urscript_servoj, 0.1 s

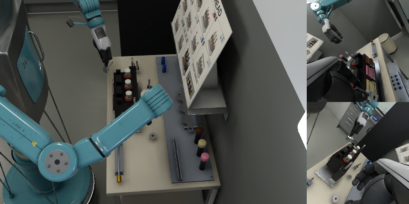R joints 63 39 -47 83 93 -86 -55, 505 -194 219, 0 0 -100, 1 100 0, 32, tips 15 23 124, 24 70 125, 7 71 125. L joints 42 56 -54 132 61 -56 -1, 365 124 167, 7 -9 -99, -43 90 -11, 0, tips 15 -37 124, 17 -56 126, 6 -45 64. Torso joints 360. Base. Camera 447 -846 1075, 7 64 -77, 100 -9 2
servoj([1.1078, 0.6813, -0.8201, 1.4502, 1.6252, -1.5008, -0.9643]) # right
rq_move(169) # right
set_thumb([0.015, 0.023, 0.124]) # right
set_index([0.024, 0.070, 0.125]) # right
set_middle([0.007, 0.071, 0.125]) # right
servoj([0.7272, 0.9840, -0.9407, 2.3017, 1.0667, -0.9721, -0.0100]) # left
rq_move(255) # left
set_thumb([0.015, -0.037, 0.124]) # left
set_index([0.017, -0.056, 0.126]) # left
set_middle([0.006, -0.045, 0.064]) # left
set_torso([0.360])
set_base([0.000, 0.000, 0.0000])

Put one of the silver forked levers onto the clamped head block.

servoj([1.1075, 0.6815, -0.8197, 1.4496, 1.6257, -1.5007, -0.9652]) # right
set_index([0.024, 0.071, 0.125]) # right
set_middle([0.007, 0.070, 0.125]) # right
servoj([0.8430, 0.8787, -0.9869, 2.2290, 1.3044, -1.0187, -0.3093]) # left
set_thumb([0.016, -0.044, 0.122]) # left
set_index([0.017, -0.050, 0.123]) # left
